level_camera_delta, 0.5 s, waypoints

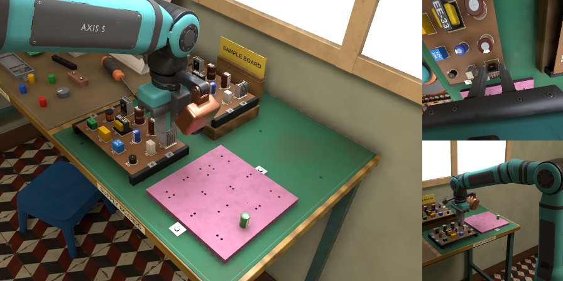R -51 520 653, 0 100 0, 71 0 71, 26. Camera 561, 4 63 77, 100 -7 0

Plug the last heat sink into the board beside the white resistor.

R502501499500500500512
